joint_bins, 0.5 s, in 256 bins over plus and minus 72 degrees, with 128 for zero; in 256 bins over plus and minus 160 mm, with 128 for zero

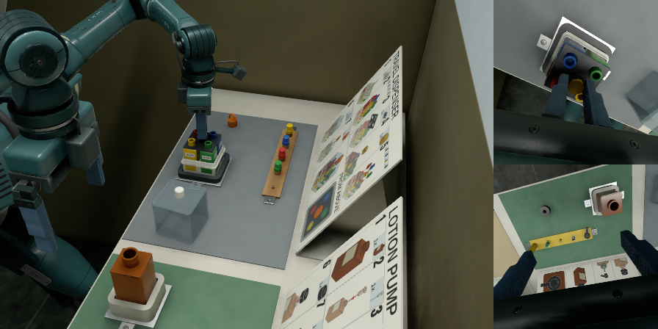R joints 155 37 -121 96 -41 100 -131, 371 -189 318, 0 0 -100, 0 100 0, 110. L joints 129 67 -118 119 -73 90 64, 375 294 111, 0 0 -100, 27 -96 0, 20. Torso joints 260. Base. Camera 681 -582 743, -18 76 -62, 97 23 1

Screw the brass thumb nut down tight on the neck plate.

128 128 128 128 128 128 128 255 125 128 131 128 127 129 25 35 128 128 128 128
